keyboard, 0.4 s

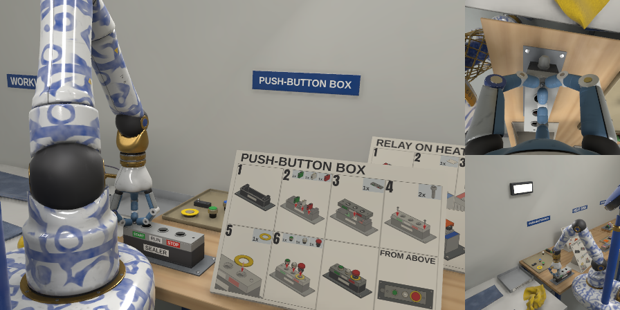R -227 406 960, 0 100 -1, 75 1 67, 12, tips 0 -14 132, 12 7 132, -12 7 131. Base. Camera 468, 1 23 97, 100 -3 0

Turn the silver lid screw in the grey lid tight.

> q45 j1 middle -1 0 0
